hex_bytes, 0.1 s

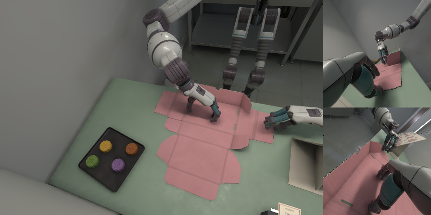R 80 749 463, -9 99 -15, 91 2 -41, 90, tips 21 3 153, 30 113 154, 6 113 155. L 359 737 374, -59 81 4, 81 59 -4, 34, tips 20 -29 154, 30 -83 155, 6 -83 154. Base. Camera 1654, -11 82 56, 99 14 0

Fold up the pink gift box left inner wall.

8008008008008008003D28008008008008008008008008007FF7ED7E6800800800D518027EF7FC800800800800800800800800800
